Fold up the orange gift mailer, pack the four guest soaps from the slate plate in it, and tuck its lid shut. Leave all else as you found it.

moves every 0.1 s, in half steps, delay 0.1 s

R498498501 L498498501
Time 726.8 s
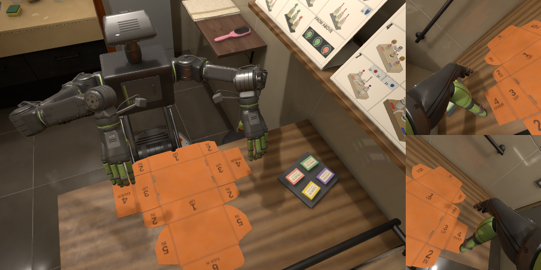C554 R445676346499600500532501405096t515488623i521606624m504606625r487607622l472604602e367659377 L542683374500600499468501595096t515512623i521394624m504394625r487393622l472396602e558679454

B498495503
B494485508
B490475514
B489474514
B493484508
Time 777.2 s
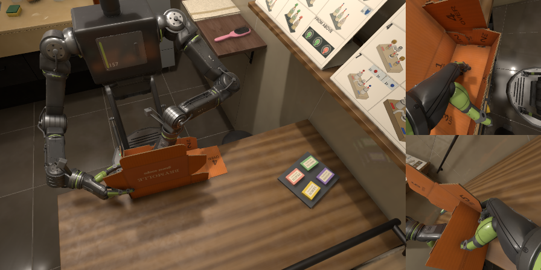C554 R436707351583519552550513414062t516493623i515598625m506544574r490540566l479539560e351710413 L465722384502595531546472584096t524528614i521383617m504380616r487383615l472388597e528680443

Ri501495501 Lt492501499i500499499m500500501
hold
Ri501494502 Lt492496503i500501501
Ri500493502 Lt493493504i500502501m500501501
hold
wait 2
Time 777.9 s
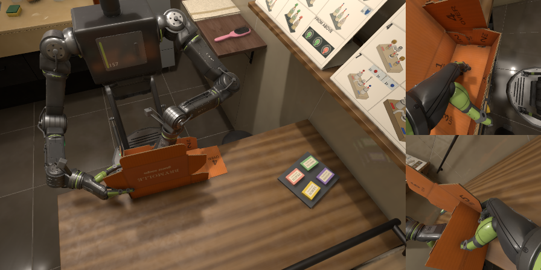C554 R436707351584519552550513414062t516493623i515597626m506544574r490540566l479539560e351710413 L465722384502595531546472584096t524527614i521384617m504380616r487383615l472388597e528680443

Ri500495501
Lt491500500i500499500
Ri501496501 Lt491501499i500498499
Lt491502499m499500500
Ri501497500
Ri500497500 Lt492501499i500499500
Ri500498500
Lt492497502i500501501m500500501
Lt493493504i500503501m500501501
Rt501500500i501497501
Ri500496501
hold
Rt501500500 Lt491500500i500499500
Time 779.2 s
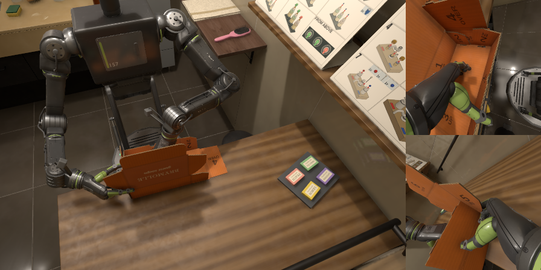C554 R436707351583519552550513414062t516493623i515597626m506544574r490540566l479539560e351710413 L465722384502595531546472584096t524527614i521385617m504380616r487383615l472388597e528680443

Rt502500500 Lt491501499i500498499
Ri501495501 L509522505509508496500t491501499i500498499m500500501
L509520505510510494500t491501499i500498499
L510520504510512494500t492502499
Rt502500500 L512520504509516494500t494501499m500499500
L513522506509516494500t494497502i500501501m499500501
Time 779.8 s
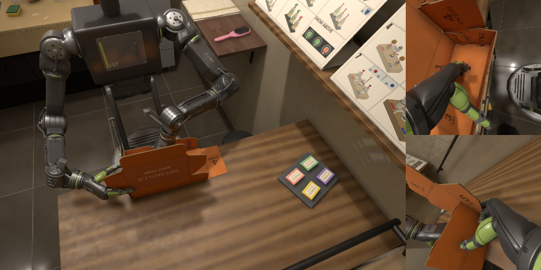C554 R436707351583519552550513414062t517493623i516597626m506544574r490540566l479539560e351710413 L466721384508595532549469581096t521531612i521382616m505380616r487384616l472388597e527679441

Ri500496501 L513522506509516494500t494494503i500502501
Ri500495501 L515522505507518497500m500501501
L515522505507516497500t494495503i500503501m500502502r501501501l500501501
Rt501500500 L515522505507512497500t493496502i500502501r501501502
Ri500496501 Lt492498501m500502503l500502501
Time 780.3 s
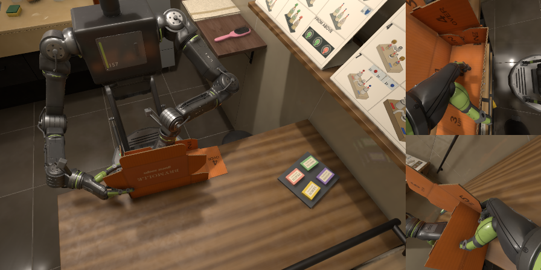C554 R436707351583519552550513414062t518493623i516596626m506544574r490540566l479539560e351710413 L467721383515594530557466575096t523526615i521385618m504381616r487386617l472389597e527678439

Lt492500499m500501502r500501501
L509522507509502501500t494502499i500499500
Ri500497500 Lt496502499
Ri500498500
L508522510t498501500i500499500
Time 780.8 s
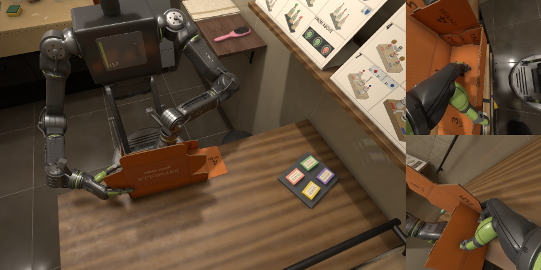C554 R436707351584519552550513414062t518493623i515596626m506544574r490540566l479539560e351710413 L467721383515594529559468574096t517527614i521384618m505382617r488387618l472391598e527678439

hold
Lt498501500
Lm499500501
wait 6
Ri500497501
hold
hold
hold
Ri501498500
hold
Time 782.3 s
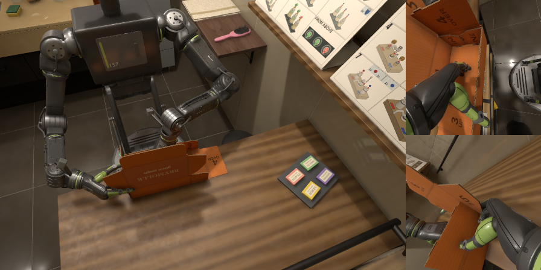C554 R436707351584519552550513414062t518493623i515596626m506544574r490540566l479539560e351710413 L467721383515595529559468574096t517528614i521383618m505382617r488387618l472391598e527678440

Ri501499500
Ri500499500
hold
hold
R503498501
Ri500498501
Ri500497501
hold
hold
hold
Ri500498500
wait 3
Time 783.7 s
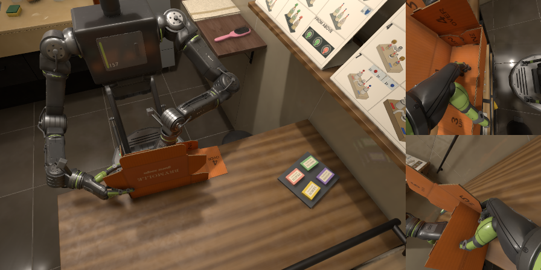C554 R436707351583519552550513414062t518493623i515596626m506544574r490540566l479539560e351710414 L467721383515595529559468574096t517528614i521383618m505382617r488387618l472391598e527678440

hold
R503498503500502500500t501503501i500497501
R504498505500504500500t501500500i500499500
R503500507502504499500
R504500509502504499500
R506500509500504500500
R506498509500504500500
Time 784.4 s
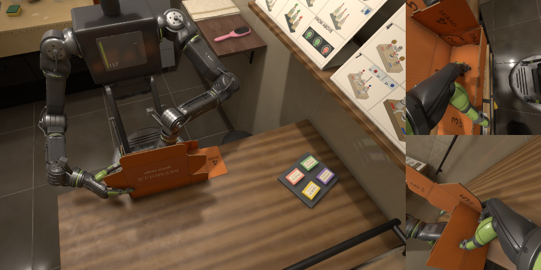C554 R436707351585518549548513413062t518494623i515598625m506544574r490540566l479539560e350710415 L467721383515595529559468574096t517528614i521383618m505382617r488387618l472391598e527678440

R506500509502504499500
R506500509502504499500i501495501
R506500509501504502500
Ri500494502
R505500507500500500500i500493502
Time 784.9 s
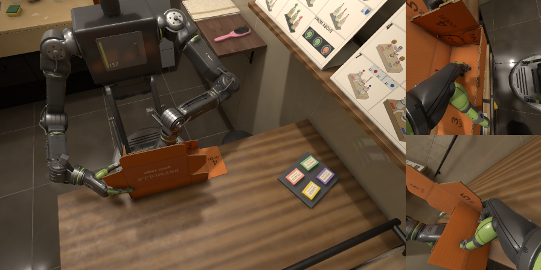C554 R436707352587518546544513411062t518494623i516599625m506544574r490540566l479539560e350711418 L467721383515595529559468574096t517528614i521383618m505382617r488387618l472391598e527678440

Ri500492502
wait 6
Ri500493501
Rt497495500i500508498
Rt496494499i500509497
Rt496494499i500509497
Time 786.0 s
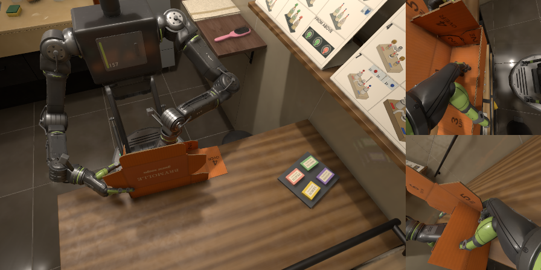C554 R436706352587518546544513411068t517491623i515603624m506544574r490540566l479539560e350711418 L467721383515595529559468574096t517528614i521383618m505382617r488387618l472391598e527678440

Rt497496498
hold
Rt498500499
Rt499502501
Rt500504502i499500500
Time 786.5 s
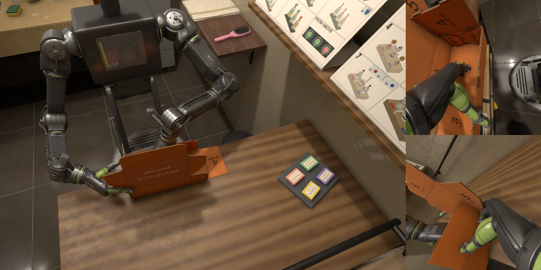C554 R437706353587518546544513411074t514486621i515608623m506544574r490540566l479539560e350711418 L467721383515595529559468574096t517528614i521383618m505382616r488387618l472391598e527678440

Rt500505502
Rt500505501
Rt500505501i500499500
Ri500498501
Rt501505501
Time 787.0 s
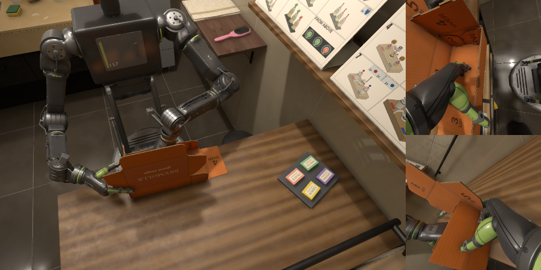C554 R436706353587518547545513412072t514489623i515607623m506544574r490540566l479539560e350711418 L467721383515595529559468574096t517528614i521383618m505382616r488387618l472391598e527678440

Rt501504501
Rt501503500i501498501
R506502500499508503500
R512502502498520505500
R517504504494526507500i500498501
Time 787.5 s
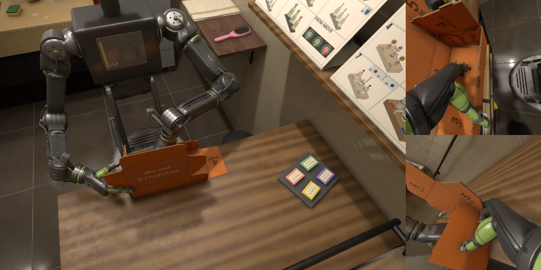C554 R437707353588519543541513410071t515489622i516606623m506544574r490540566l479539560e350711418 L467721383515595529559468574096t517528614i521383618m505382616r488387618l472391598e527678440

R517506506489524509500
R518508508484522515500
R516510508482518518500
R514510507479512522500
R511512506479508522500t496503501
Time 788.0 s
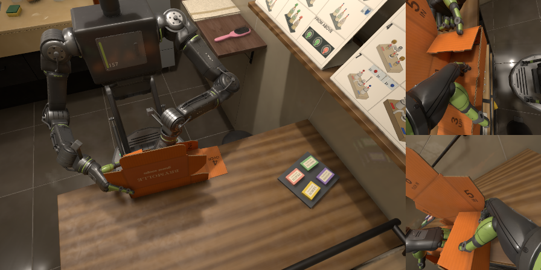C554 R439708353591534524524506403070t519489622i515605624m506544574r490540566l479539560e348713425 L467721383515595529559468574096t517528614i521383618m504382616r488387618l472391598e527678440

R510514504479506522500
R510516504477502524500t495503500
R508516503482500520500t494503500 L512500514505500502500t498500499i500499499m500499501r500499500l500499500e511492506
Rt493502500 L517464526494500511500t498501498i500497497m500497499r500495497l499494496
L516436524483502518500t499501499i500495496m500497498r500492494l499492493
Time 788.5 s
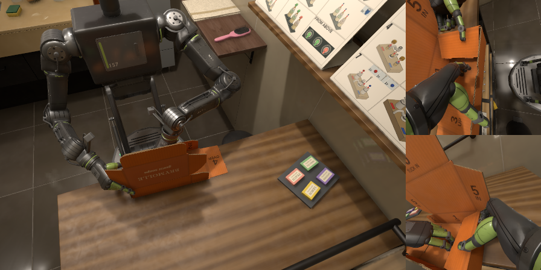C554 R440712353584551515521494402069t521490622i515605624m506543574r490540566l479539560e349714426 L469721384513595528559470575096t516528614i521383617m504380617r487386618l472389598e528677441

R504506505t489503500 L510436515480502519500i500495496r500492494
Rt488504500 L506450504480502519500t500497502i500501501m500502502r500498499l500499499
Rt487504500i500501500 L504460494479502517500i499500500m500501500
Rt487503500 L506466489479504517500t500493503i500505502m500503501r500505504l500502502
Rt486503500 L507470486479504517500t500498501i500504503m500505503r500505503l500503503
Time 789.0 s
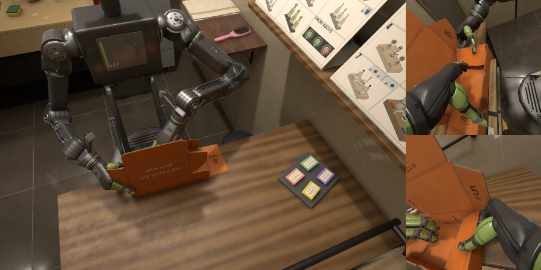C554 R441712353584552515521494402069t520490623i515606624m506543574r490540566l479539560e349714426 L470707385497600508564496577096t515527615i521380615m504379616r487380614l472386595e537675452

Rt485504500 L507474484478506515500t500489507i500510507m500511508r500511506l500505504
L505480485480506515500t500490506m500511507r500505503l500505504
Rt485504499 L505486485484506513500t500491505i500511506m500512505r500511504l500509506
R499508503494500502500t485505499 L503490486485506510500t500494503i500505503m500505503r500504502
Rt485504499 L498492486484508509500t500492503i500511503m500509501r500510502l500505503
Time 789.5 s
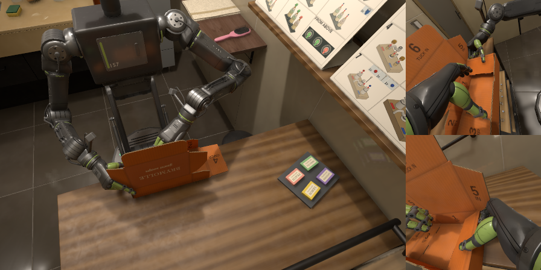C554 R441711353584552515521495402069t517490623i515605624m506543574r490540566l479539560e349714426 L472701380483598490567518572096t515514622i521392623m504394624r487393620l472395602e540676459

Rt484504499 L493494483486510508500t500495502i500504502m500501501r500505501l500503502
L486496482486512508500t500487503i500507502m500503501r500504500l500503502
Rt484505499 L480496478485516506500t500494500i500506500m500505500r500505500l500504502
Rt484505499 L475496476485518506500t500489500i500509500m500511500r500511500l501509504
Rt483505498 L471496475485520506500i500506499m500511500r500506500l501508504
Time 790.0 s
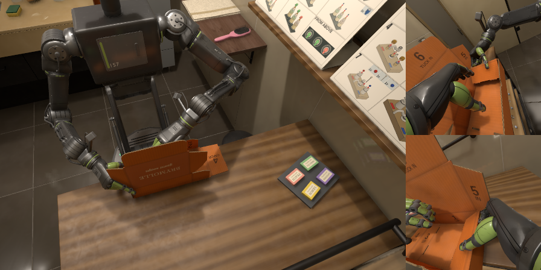C554 R441711354584552515521495402069t516490623i515605624m506543574r490540566l479539560e350714426 L468700374475595480573532560083t515501625i521405627m504401626r488402621l472401605e538679459

L464496476485520506500t500491500i500508499m500512500r500511500l500507503
Rt487504499 L462496475485520506500t500496500i500501500m500501500r500504500
Rt491503499i500501499 L460496475487520505500t501486499i500506500m500503499r500505500l500504501
L459498473489520505500t500498500m500505500r500505500l500505500
Rt494503500 L458496476489518505500t500492500i500510500m500512500r500511500l500511500
